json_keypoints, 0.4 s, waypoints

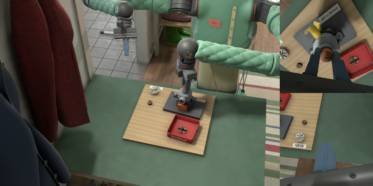R 573 -437 1002, 64 18 -74, 28 -96 0, 0. L 710 -123 968, 0 0 -100, 83 55 0, 24. Base. Camera 1878 28 2052, -69 -22 -69, -26 97 -5
{"right": {"points": [496.3, -459.0, 1091.4, 570.5, -427.3, 1002.0, 576.0, -446.5, 1002.0]}, "left": {"points": [710.4, -123.5, 1087.8, 728.7, -110.8, 967.8, 691.7, -135.4, 967.8]}, "base": [0.0, 0.0, 0.000]}

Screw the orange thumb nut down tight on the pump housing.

{"right": {"points": [497.0, -459.8, 1091.0, 570.9, -428.0, 1001.4, 576.4, -447.3, 1001.4]}, "left": {"points": [710.8, -124.0, 1087.9, 733.6, -108.0, 968.0, 687.7, -138.9, 967.9]}, "base": [-0.1, 0.0, 0.000]}
